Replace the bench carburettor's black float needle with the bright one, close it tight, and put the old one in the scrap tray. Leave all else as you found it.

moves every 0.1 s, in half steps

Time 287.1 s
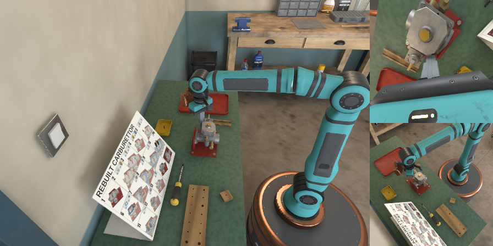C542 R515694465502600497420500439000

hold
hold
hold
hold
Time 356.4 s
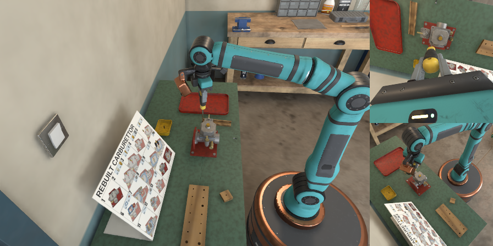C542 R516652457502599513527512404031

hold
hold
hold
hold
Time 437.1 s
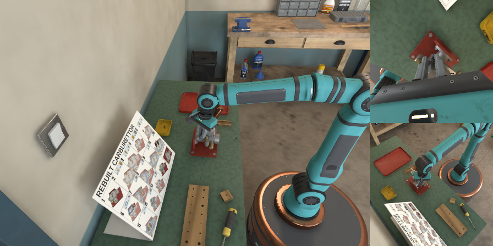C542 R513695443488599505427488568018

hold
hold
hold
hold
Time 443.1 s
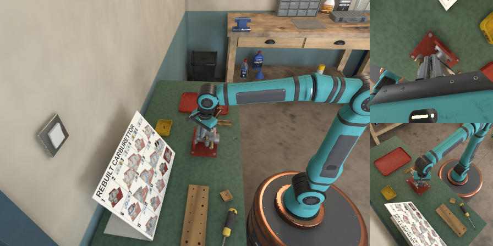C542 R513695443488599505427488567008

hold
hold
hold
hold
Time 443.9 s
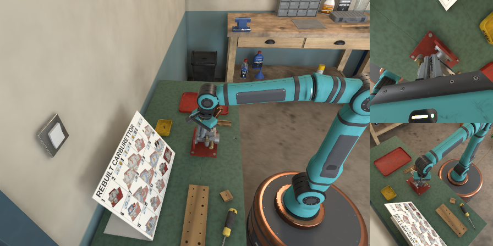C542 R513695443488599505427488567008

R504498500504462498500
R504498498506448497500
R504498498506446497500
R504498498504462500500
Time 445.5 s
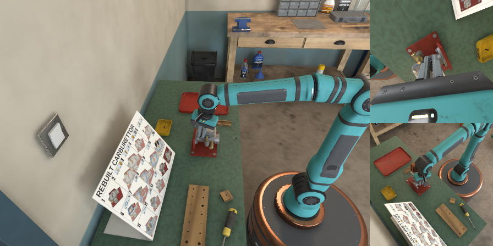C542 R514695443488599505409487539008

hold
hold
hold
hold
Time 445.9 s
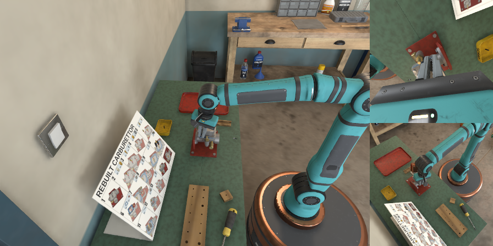C542 R514695443488599505409487539008

hold
hold
hold
hold
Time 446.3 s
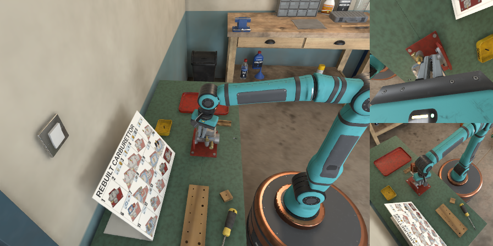C542 R514695443488599505409487539008

hold
hold
hold
hold
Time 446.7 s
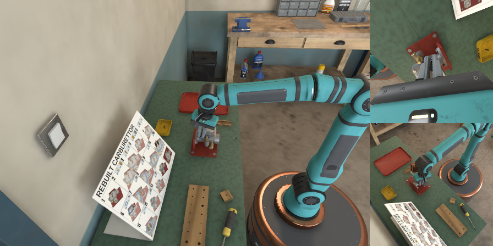C542 R514695443488599505409487539008

hold
R502498500500500498510
R502498500500500498507
hold
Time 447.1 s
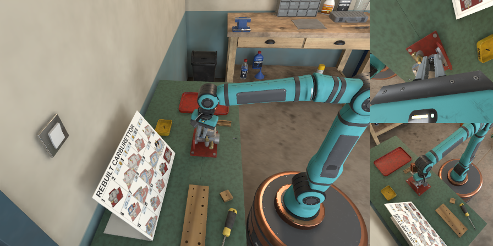C542 R514695443489599505409488539015

hold
R502494500
R504490500
R504482500
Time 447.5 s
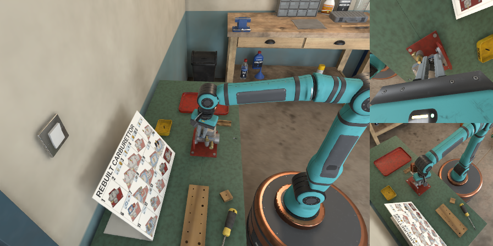C542 R514694443489599505409488539015

R506474499
R506464497500500498500
R508458497495500492500
R506452497493500487500
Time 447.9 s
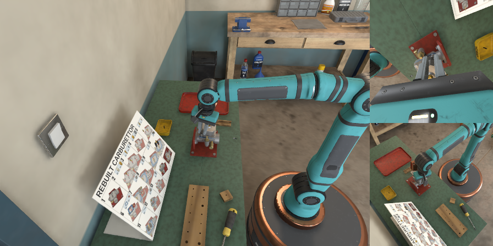C542 R515689442491600504408490539015

R504450500492500481500
R506452501494488483500
R514458502497464488500
R525468507498434496500
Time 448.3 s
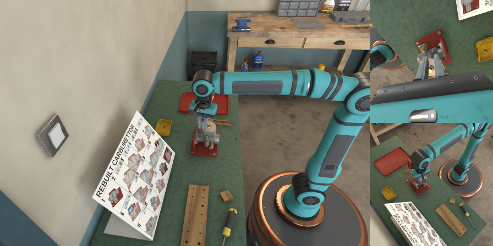C542 R515682442500600500405500532015

R536476512500404500500
R540486518502384500500
R543496522504376502500
R545502521502372502500
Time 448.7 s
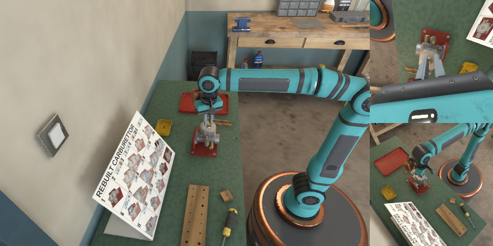C542 R522679445499600501408500461015

R547506521502372502500
R547506521502372502500
R547508521502372504500
R546508519500372504500
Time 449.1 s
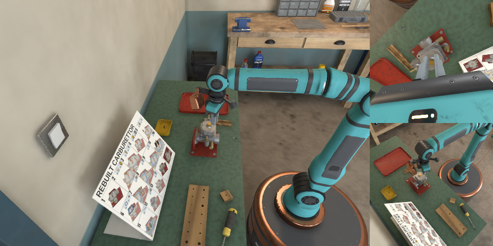C542 R530681449497600501461500408015

R550506519500374504500
R550506517500376504500
R550506519500376504500
R550506519498376504500
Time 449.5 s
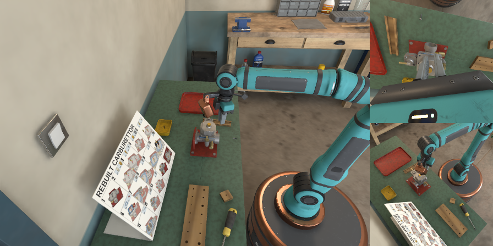C542 R538682452495600498535500406015

R550508519498378504500
R554506518498378502500
R554506518498378502500
R554510520496378500500
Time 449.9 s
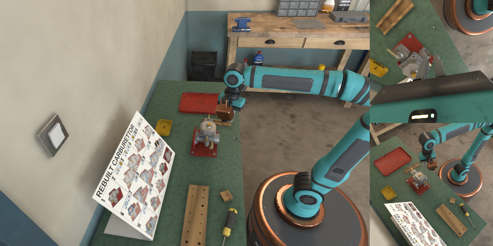C542 R547684456496600494589500454015

R552522521492378501500
R552538521488380501500
R548568519480386498500
R540596516473398495500
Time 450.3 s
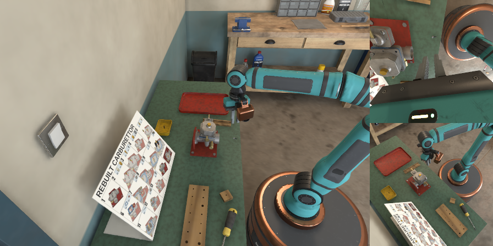C542 R556692459503599485597500523015

R528614513475424491500
R517608506483454492500
R510586501493478495500
R506566497
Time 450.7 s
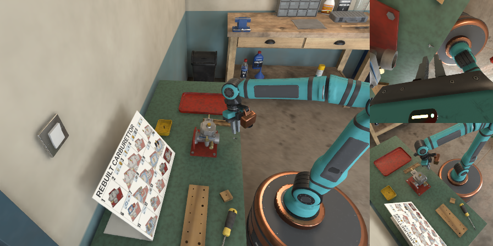C542 R559710461513597477587500550015

R502546498
R500524500500500500500
hold
R502498500
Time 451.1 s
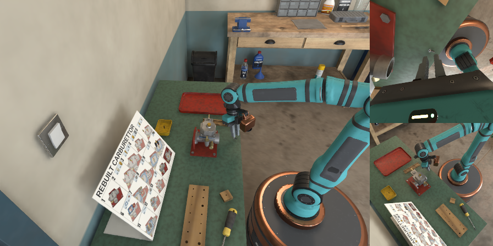C542 R559715461513597477586500550015

hold
hold
hold
hold
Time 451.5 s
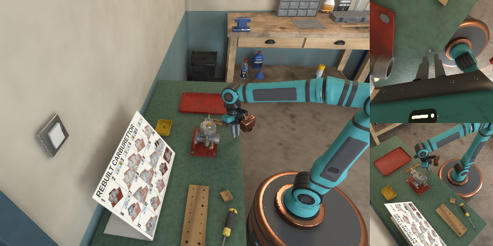C542 R559715461513597477586500550015

hold
hold
hold
hold
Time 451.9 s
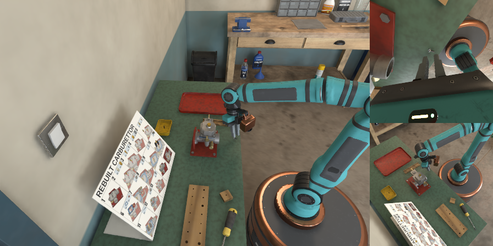C542 R559714461513597477586500550015

hold
hold
hold
hold
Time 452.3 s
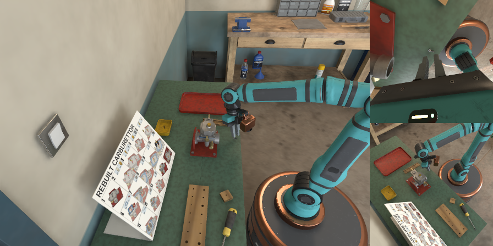C542 R559714461513597477586500550015

hold
hold
hold
hold
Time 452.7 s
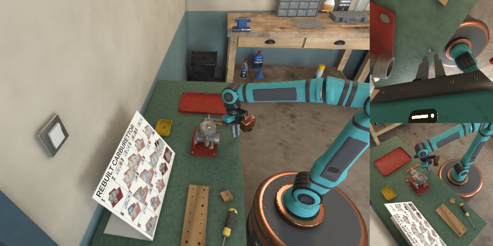C542 R559714461513597477586500550015

hold
hold
hold
hold
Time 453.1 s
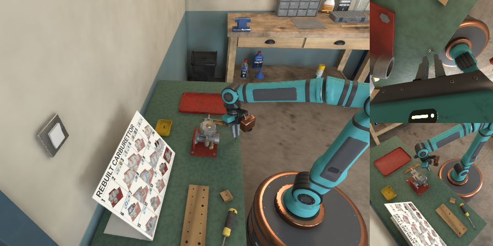C542 R559714461513597477586500550015

hold
hold
hold
hold
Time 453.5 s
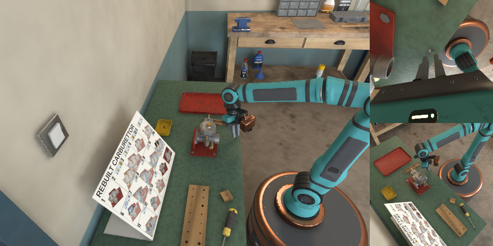C542 R559714461513597477586500550015

hold
hold
hold
hold
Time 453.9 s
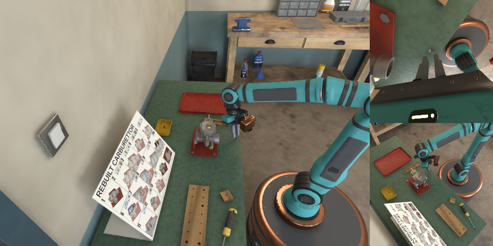C542 R559714461513597477586500550015

hold
hold
hold
hold
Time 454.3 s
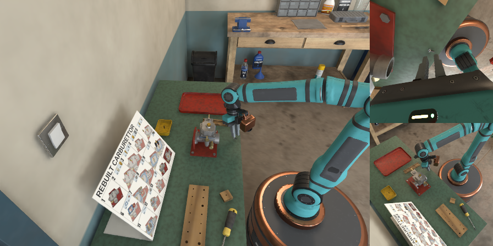C542 R559714461513597477586500550015

hold
hold
hold
hold
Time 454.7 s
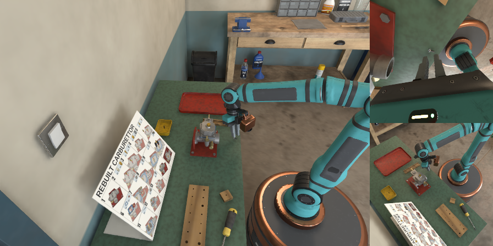C542 R559714461513597477586500550015

hold
hold
hold
hold
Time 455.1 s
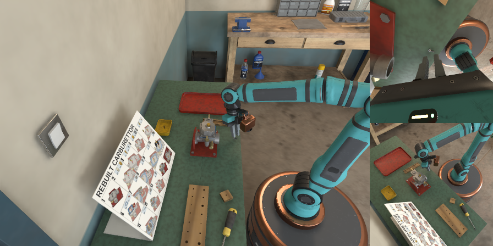C542 R559714461513597477586500550015

hold
hold
hold
hold
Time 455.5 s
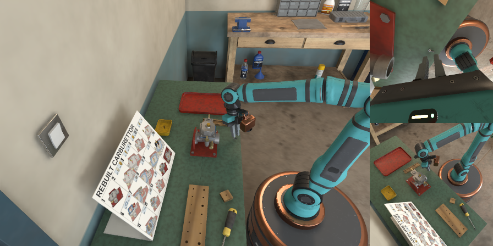C542 R559714461513597477586500550015

hold
hold
hold
hold
